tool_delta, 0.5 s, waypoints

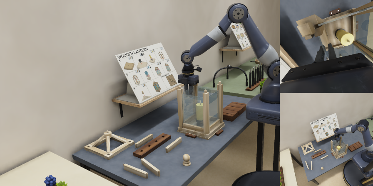R 233 548 1554, 0 100 0, 75 0 -66, 16. Base. Camera 1462, -3 31 95, 100 9 0

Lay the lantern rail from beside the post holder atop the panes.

R475499417500500500525 B500500500
